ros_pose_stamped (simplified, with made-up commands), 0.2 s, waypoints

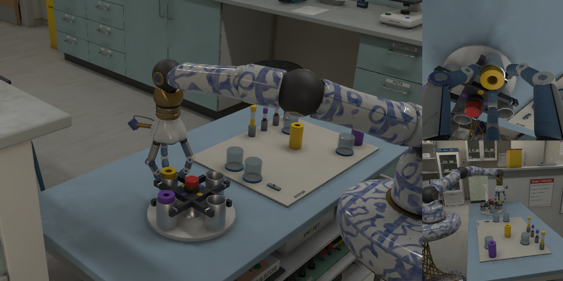R 575 324 98, -1 1 -100, 0 -100 -1, 51, tips 0 -33 147, 29 17 147, -29 17 147. Base. Camera -310 1124 764, 61 -66 -44, -72 -69 3
pose: {position: {x: 0.5753, y: 0.3245, z: 0.0984}, orientation: {x: -1.000, y: 0.001, z: 0.003, w: 0.003}}
gripper: {position: 0.0508}
thumb: {thumb_x: 0.0000, thumb_y: -0.0332, thumb_z: 0.1467}
index: {index_x: 0.0293, index_y: 0.0168, index_z: 0.1466}
middle: {middle_x: -0.0288, middle_y: 0.0166, middle_z: 0.1465}
base: {forward: 0.0000, left: 0.0000, turn_left: 0.000}

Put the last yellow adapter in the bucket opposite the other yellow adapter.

pose: {position: {x: 0.5741, y: 0.3122, z: 0.1162}, orientation: {x: -1.000, y: 0.001, z: 0.003, w: 0.003}}
gripper: {position: 0.0542}
thumb: {thumb_x: 0.0000, thumb_y: -0.0352, thumb_z: 0.1467}
index: {index_x: 0.0297, index_y: 0.0171, index_z: 0.1462}
middle: {middle_x: -0.0308, middle_y: 0.0176, middle_z: 0.1465}
base: {forward: 0.0000, left: -0.0001, turn_left: 0.000}
